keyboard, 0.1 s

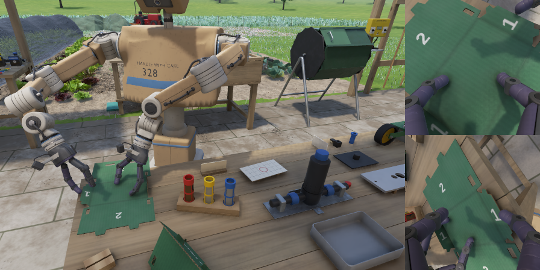R -364 499 598, 53 81 -26, -73 59 34, 74, tips 0 -44 145, 0 47 146. L -260 538 647, -37 81 -44, -76 1 65, 70, tips 0 44 144, 0 -43 145. Base. Camera 553, 1 46 89, 100 -1 0

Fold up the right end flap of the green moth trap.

R> x17 index 0 -1 0 L> x3
